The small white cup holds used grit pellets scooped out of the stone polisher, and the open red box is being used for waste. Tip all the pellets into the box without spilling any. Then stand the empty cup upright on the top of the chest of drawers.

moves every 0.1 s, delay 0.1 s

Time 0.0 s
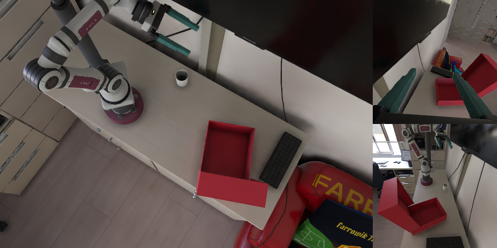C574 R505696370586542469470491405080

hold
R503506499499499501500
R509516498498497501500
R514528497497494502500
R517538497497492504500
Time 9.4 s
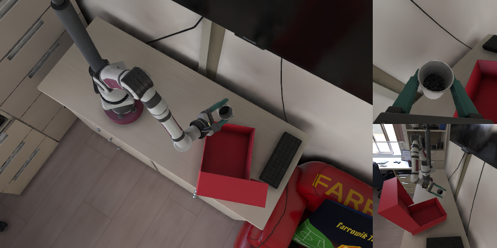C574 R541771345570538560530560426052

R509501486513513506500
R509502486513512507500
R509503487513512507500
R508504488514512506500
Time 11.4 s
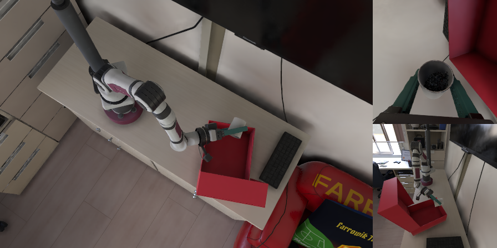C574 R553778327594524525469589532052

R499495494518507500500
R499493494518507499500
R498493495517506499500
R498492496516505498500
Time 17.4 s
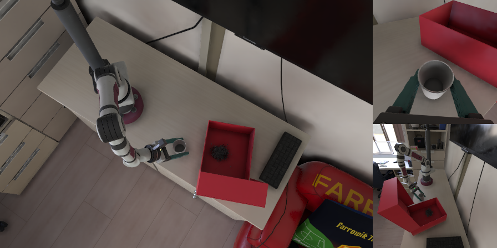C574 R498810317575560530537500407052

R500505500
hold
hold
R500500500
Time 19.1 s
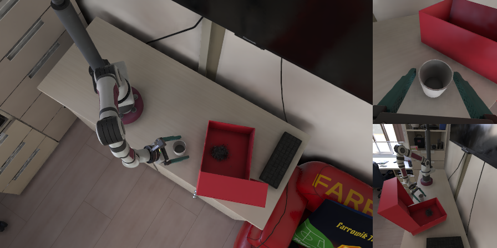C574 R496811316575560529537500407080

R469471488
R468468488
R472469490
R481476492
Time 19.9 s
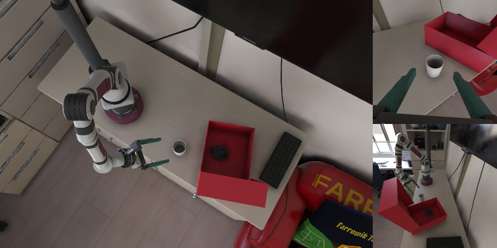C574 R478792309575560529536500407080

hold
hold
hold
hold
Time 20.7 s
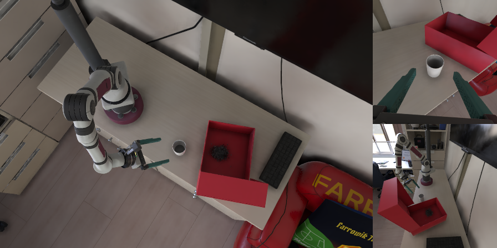C574 R478792309575560529537500407080

done
